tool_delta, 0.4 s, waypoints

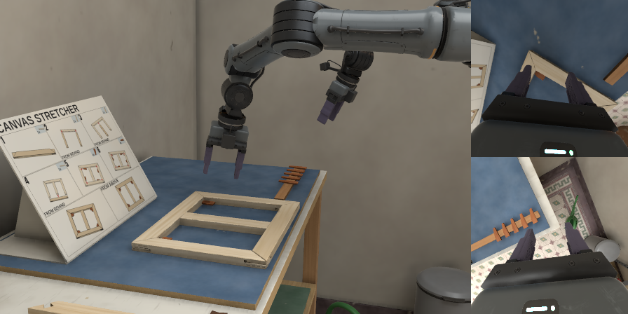R 288 279 1647, -36 90 22, 52 0 85, 60. L -32 364 1322, -18 97 14, 98 17 4, 69. Base. Camera 460, 0 24 97, 100 -1 0

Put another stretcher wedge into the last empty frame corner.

R500500500 L550579489502510446492 B500500500
